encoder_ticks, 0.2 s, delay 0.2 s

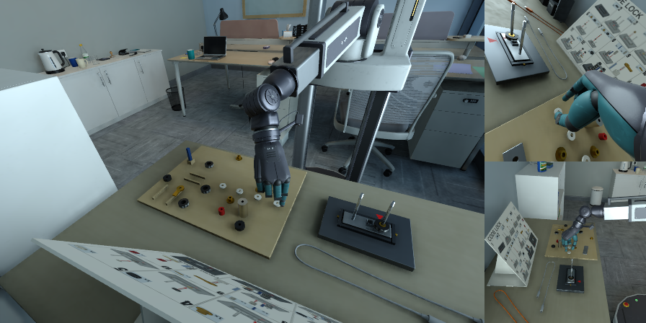R joints 11 78 106 33 -56 -54, 690 -29 51, -5 7 -100, 86 51 0, 11, tips 15 26 122, 15 69 123, 6 36 87, -9 31 78, -18 32 70. Torso joints 690. Base. Camera 1068 87 443, -70 -40 -59, -46 89 -6
2178,2937,106,2424,1406,1434,11,15,26,122,15,69,123,6,36,87,-9,31,78,-18,32,70,690,0,0,2048

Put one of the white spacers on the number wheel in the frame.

2185,2913,112,2436,1422,1411,4,15,31,122,16,62,122,6,36,87,-9,31,78,-18,32,71,690,0,0,2048
